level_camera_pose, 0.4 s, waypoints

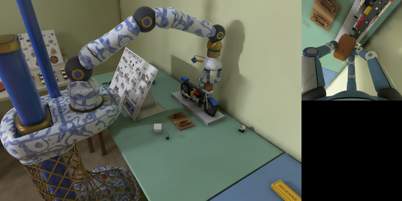R 282 491 899, 0 100 -1, 85 0 53, 25, tips 0 -48 146, 6 3 146, -7 3 146. Base. Camera 674, -2 54 84, 100 3 0
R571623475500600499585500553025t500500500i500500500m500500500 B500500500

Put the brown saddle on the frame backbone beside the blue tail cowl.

R562624497501600498588500547010t500516498i493490494m509489493
